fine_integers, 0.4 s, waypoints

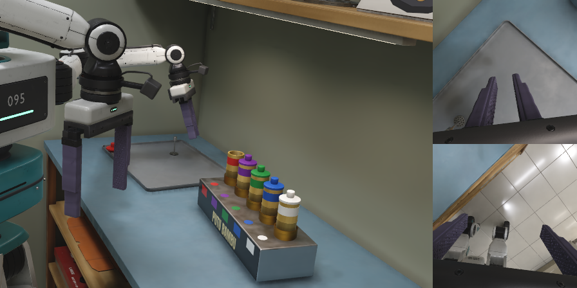R 424 -121 260, 0 0 -100, 0 -100 0, 128. L 223 727 132, 31 6 -95, 21 -98 1, 28. Base. Camera 911 -870 637, -34 89 -29, 92 38 9
42360,-12093,26033,-31406,-4,0,12800,22349,72736,13154,-30551,-3281,-5014,2776,0,0,0

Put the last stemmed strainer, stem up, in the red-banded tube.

42372,-12085,26038,-31411,-9,-7,12800,11301,83634,10614,-29267,-5256,-7230,2776,0,4,1
